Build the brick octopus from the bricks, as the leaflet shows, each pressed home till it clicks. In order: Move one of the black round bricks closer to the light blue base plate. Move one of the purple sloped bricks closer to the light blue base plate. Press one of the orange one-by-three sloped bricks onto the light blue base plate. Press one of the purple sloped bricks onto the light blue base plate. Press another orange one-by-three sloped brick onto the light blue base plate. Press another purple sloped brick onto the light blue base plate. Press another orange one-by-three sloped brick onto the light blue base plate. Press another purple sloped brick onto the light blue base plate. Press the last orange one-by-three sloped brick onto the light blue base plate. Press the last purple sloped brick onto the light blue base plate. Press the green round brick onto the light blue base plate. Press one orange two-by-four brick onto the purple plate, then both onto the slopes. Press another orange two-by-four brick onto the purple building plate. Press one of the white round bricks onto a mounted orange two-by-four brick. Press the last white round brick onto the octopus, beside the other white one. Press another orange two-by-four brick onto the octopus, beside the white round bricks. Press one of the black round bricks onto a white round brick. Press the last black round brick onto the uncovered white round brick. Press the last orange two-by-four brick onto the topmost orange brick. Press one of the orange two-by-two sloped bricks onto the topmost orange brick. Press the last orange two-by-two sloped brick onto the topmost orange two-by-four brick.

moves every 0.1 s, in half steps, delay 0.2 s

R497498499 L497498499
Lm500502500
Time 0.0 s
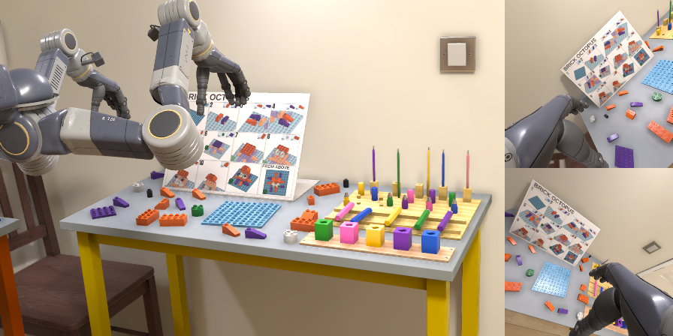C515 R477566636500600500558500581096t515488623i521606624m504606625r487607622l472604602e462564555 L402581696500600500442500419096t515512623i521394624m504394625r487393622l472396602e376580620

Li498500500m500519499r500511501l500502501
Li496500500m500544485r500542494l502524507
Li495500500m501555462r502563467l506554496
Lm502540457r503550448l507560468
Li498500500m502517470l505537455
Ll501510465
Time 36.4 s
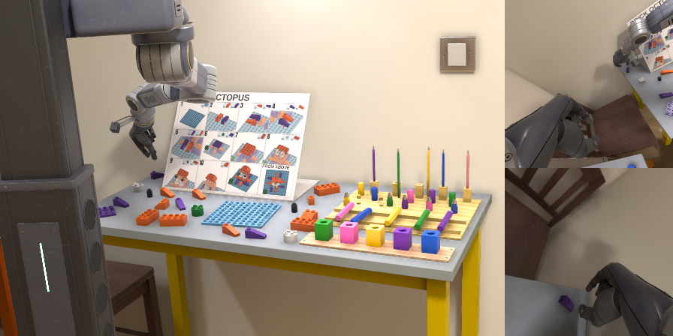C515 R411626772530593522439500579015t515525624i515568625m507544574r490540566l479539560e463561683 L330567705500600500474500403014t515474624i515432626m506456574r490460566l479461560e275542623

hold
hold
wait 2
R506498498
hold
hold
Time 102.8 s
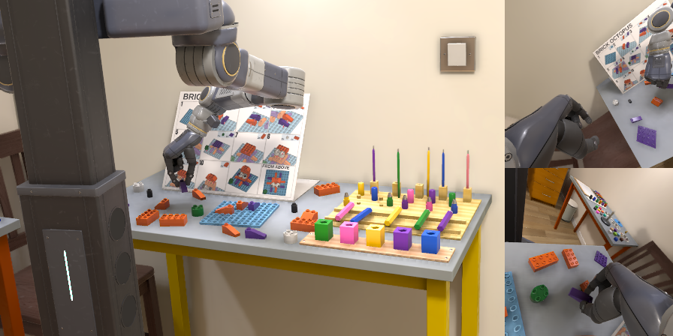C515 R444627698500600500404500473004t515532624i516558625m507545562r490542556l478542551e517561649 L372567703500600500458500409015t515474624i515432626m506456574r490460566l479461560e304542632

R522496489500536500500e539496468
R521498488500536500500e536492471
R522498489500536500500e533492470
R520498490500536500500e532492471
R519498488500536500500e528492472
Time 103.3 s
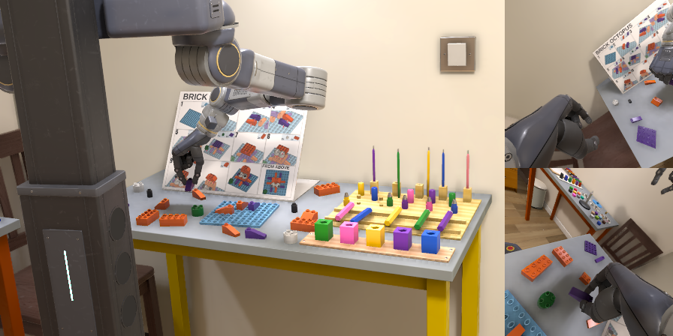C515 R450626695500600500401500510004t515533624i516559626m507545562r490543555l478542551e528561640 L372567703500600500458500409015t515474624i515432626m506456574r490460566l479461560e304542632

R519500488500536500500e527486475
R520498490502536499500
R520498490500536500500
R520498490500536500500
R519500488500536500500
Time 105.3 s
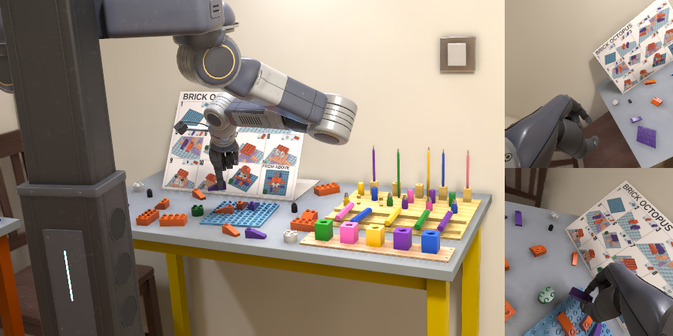C515 R471625686500600500493500600004t515533624i516559626m507545562r490543555l478542551e538574614 L372567703500600500458500409015t515474624i515432626m506456574r490460566l479461560e304542632

R520508490500532500500
R518510491498528501500
R514514492499522498500
R509520495499514498500
R503516497500506500500
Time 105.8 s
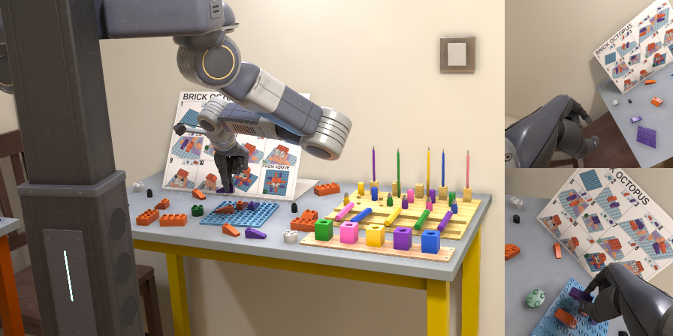C515 R476627684499600500525500597004t515533624i516559626m507545562r490543555l478542551e534581611 L372567703500600500458500409015t515474624i515432626m506456574r490460566l479461560e304542632

R503506497
hold
hold
R499500498
R499504498
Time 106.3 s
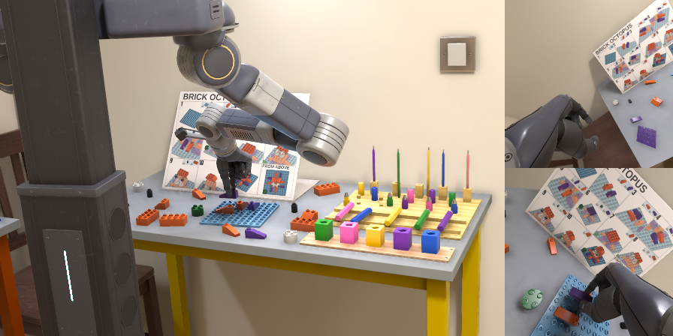C515 R478630683500600500531500595004t515533624i516559626m507545562r490543555l478542551e533583610 L372567703500600500458500409015t515474624i515432626m506456574r490460566l479461560e304542632

R497510499500498500500
R498514501
R500514500500498500500
R501514497
R501516497
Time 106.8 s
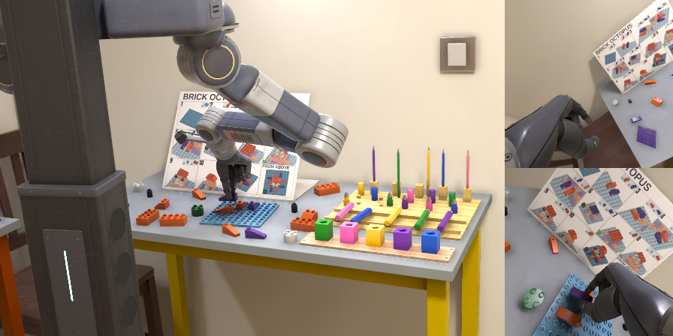C515 R477633684500600500530500595004t515533624i516559626m507545562r490543555l478542551e532584610 L372567703500600500458500409015t515474624i515432626m506456574r490460566l479461560e304542632

R500516496e500498500
R503512492
R503508492
R502504495
R502502499
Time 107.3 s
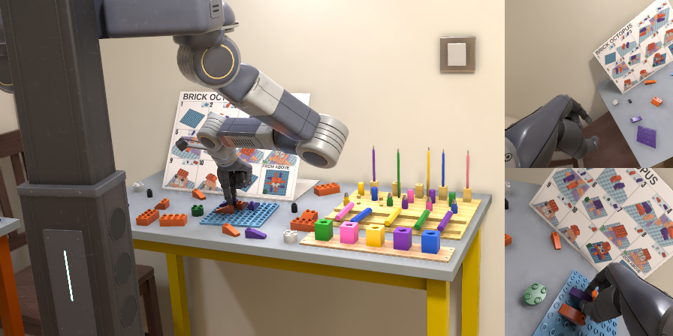C515 R478637683500600500529500596004t516533624i516559626m507545562r490543555l478542551e533584609 L372567703500600500458500409015t515474624i515432626m506456574r490460566l479461560e304542632

R502502499500496500500
hold
R504500499500502500500
R503502497500506500500
R500502496500506500500
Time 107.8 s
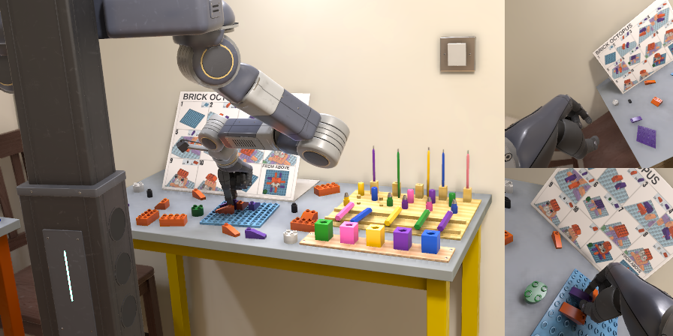C515 R478637683500600500528500596004t516533624i516559626m507545562r490543555l478542551e533583608 L372567703500600500458500409015t515474624i515432626m506456574r490460566l479461560e304542632

R499502496500502500500
R498502494500496500500
R497502497500494500500
R496502500
R498502501500500500500
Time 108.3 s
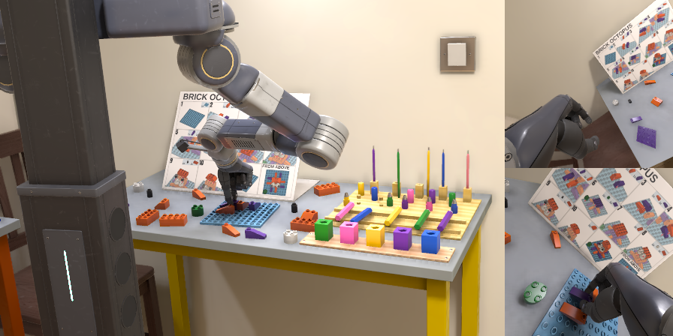C515 R478637682500600500529500596003t515534624i516559626m507545562r490543555l478542551e532584608 L372567703500600500458500409015t515474624i515432626m506456574r490460566l479461560e304542632

R501502502500504500500
R503502501
R501504497
R503504497500498500500
hold
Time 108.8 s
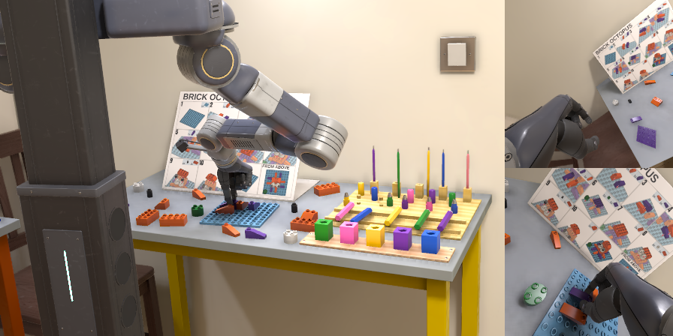C515 R478638683500600500530500595003t515533624i516559626m507545562r490543555l478542551e532584608 L372567703500600500458500409015t515474624i515432626m506456574r490460566l479461560e304542632

hold
Rt501514495i503485494m500500501r500500501l500500501
R501504497t502525489i505474488m500500502r500499502l501499501
R501510497t504535482i507464480r500499501
R501514497t504535482i507464480
R500518496t504535482i507463479m500500499r500501499
R501522497l500501499
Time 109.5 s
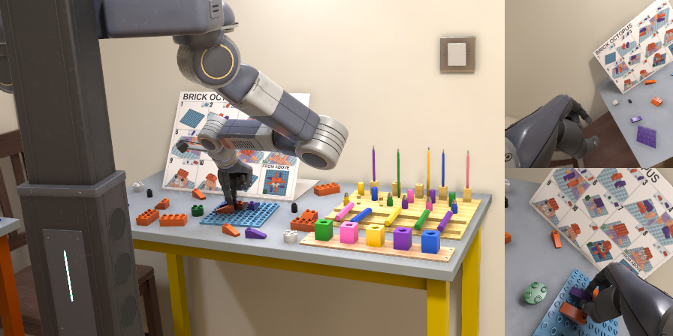C515 R478638683500600500529500596002t516534624i516558625m507545564r490542557l478541552e532584608 L372567703500600500458500409015t515474624i515432626m506456574r490460566l479461560e304542632

R501526497
R501528497
R501528497
hold
hold
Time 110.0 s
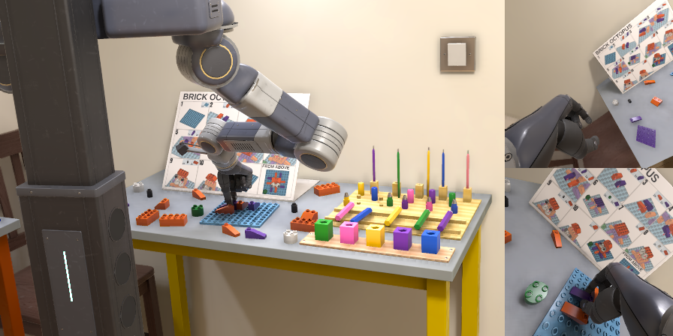C515 R478639683500600501529499596002t515535623i516558625m507545563r490543556l478542551e532585607 L372567703500600500458500409015t515474624i515432626m506456574r490460566l479461560e304542633

R503516497
R503506497t503527488i505471486
R501506497t501510497i502489496
Rt500499500i500501500
Rt499499500i499502500
Rt499498500i499503500
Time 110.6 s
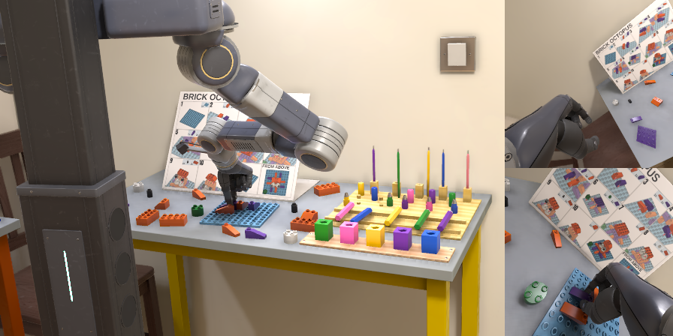C515 R478639683500600500530500596003t516533624i517558625m507545563r490543556l478542551e532585607 L372567703500600500458500409015t515474624i515432626m506456574r490460566l479461560e304542633

Rt499497500i499503500
Rt500496500
hold
R501504497t499495501
R501500497t499495501
